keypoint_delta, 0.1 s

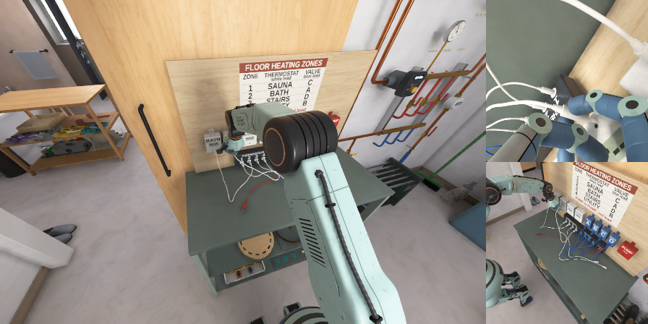R -50 512 643, -11 93 35, -27 -37 89, 19, tips 0 27 100, 11 4 134, -11 5 135. Base. Camera 685, 0 66 75, 100 0 0

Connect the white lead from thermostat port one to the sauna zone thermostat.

R501501501496494514504505488t500501500i493500496m506498497
